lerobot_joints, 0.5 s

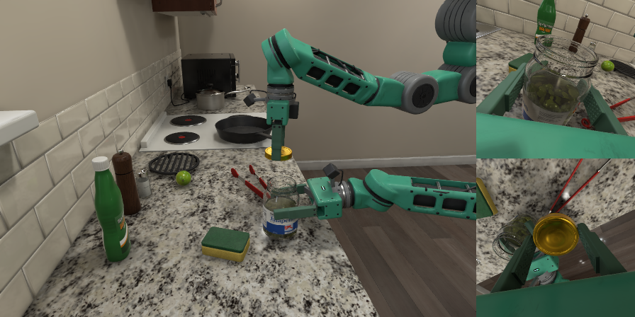R joints 10 -9 79 42 61 -148 -93, 495 -323 163, 0 0 -100, -60 -80 0, 70. L joints -48 17 -2 71 90 29 78, 554 -230 78, 91 -39 -12, -39 -92 0, 83. Torso joints 479. Base. Camera 875 304 459, -36 -84 -40, -92 40 -2
{"right_j1.pos": 10.1, "right_j2.pos": -8.6, "right_j3.pos": 79.1, "right_j4.pos": 42.4, "right_j5.pos": 60.5, "right_j6.pos": -148.3, "right_j7.pos": -92.7, "right_grip.pos": 67, "left_j1.pos": -48.2, "left_j2.pos": 17.5, "left_j3.pos": -2.3, "left_j4.pos": 70.8, "left_j5.pos": 89.9, "left_j6.pos": 29.3, "left_j7.pos": 77.8, "left_grip.pos": 79, "t1.pos": 478.7, "forward.pos": 0.0, "left.pos": 0.0, "turn_left.pos": 0.0}

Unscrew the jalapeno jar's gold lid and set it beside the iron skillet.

{"right_j1.pos": 17.0, "right_j2.pos": -13.2, "right_j3.pos": 83.5, "right_j4.pos": 41.4, "right_j5.pos": 58.5, "right_j6.pos": -145.9, "right_j7.pos": -78.5, "right_grip.pos": 52, "left_j1.pos": -48.2, "left_j2.pos": 17.6, "left_j3.pos": -2.3, "left_j4.pos": 70.6, "left_j5.pos": 89.9, "left_j6.pos": 29.4, "left_j7.pos": 77.6, "left_grip.pos": 63, "t1.pos": 478.7, "forward.pos": 0.0, "left.pos": 0.0, "turn_left.pos": 0.0}
